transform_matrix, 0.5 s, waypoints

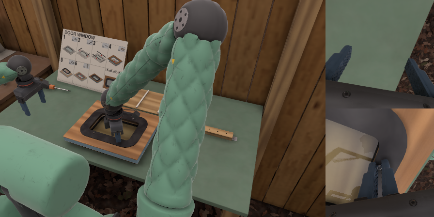R 557 -6 67, 1 0 -100, -93 -36 -1, 8. L 641 396 122, 0 0 -100, -98 22 0, 88. Base. Camera -175 -299 870, 76 11 -64, 14 -99 1
right matrix: 0.358 -0.934 0.005 0.557 -0.934 -0.358 0.005 -0.006 -0.002 -0.006 -1.000 0.067; gripper: 0.008
left matrix: -0.220 -0.976 -0.004 0.641 -0.976 0.220 -0.001 0.396 0.002 0.004 -1.000 0.122; gripper: 0.088
base: 0.000 0.000 0.000

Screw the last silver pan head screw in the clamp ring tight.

right matrix: 0.194 -0.981 0.005 0.556 -0.981 -0.194 0.003 -0.006 -0.002 -0.005 -1.000 0.067; gripper: 0.023
left matrix: -0.220 -0.976 -0.004 0.642 -0.976 0.220 0.000 0.395 0.001 0.004 -1.000 0.122
